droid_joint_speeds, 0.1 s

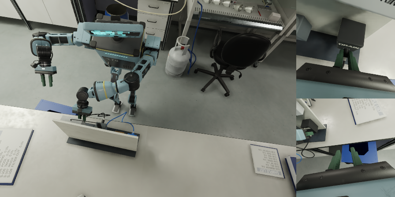R joints 83 80 -33 127 -103 79 36, 484 -371 200, 65 11 -76, 15 -99 -1, 32. L joints 119 -10 -98 58 -117 72 75, 651 -109 81, 59 -2 -80, -1 -100 1, 15. Torso joints 420. Base. Camera 1006 295 1123, -52 -1 -85, -17 98 10

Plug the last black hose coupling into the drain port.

[0.00, 0.01, 0.00, 0.01, 0.00, -0.01, 0.00, 0.71, 0.01, 0.01, 0.00, 0.06, -0.01, 0.03, 0.05, 1.00, 0.000, 0.000, 0.000, 0.00]
